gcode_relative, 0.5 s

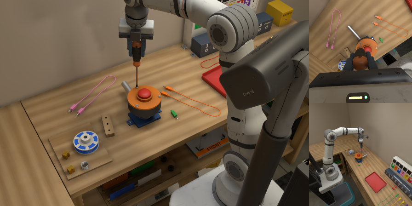R 565 72 1121, 1 0 -100, -59 -81 0, 31. Base. Camera -334 593 1920, 59 -39 -71, -53 -84 2

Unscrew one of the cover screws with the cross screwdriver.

G91 G1 X-3.0 Y-1.5 Z5.3 A0.5 B0.1 C-47.1 S21.9
